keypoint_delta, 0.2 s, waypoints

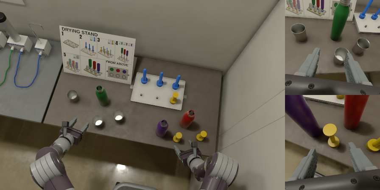R 233 1291 233, -22 73 65, 95 0 33, 70. L -283 1219 331, 28 61 74, 93 1 -36, 56. Base. Camera 2193, 2 93 37, 100 -2 0

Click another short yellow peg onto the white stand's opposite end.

R484546546 L500499502499503498499503498 B500500500
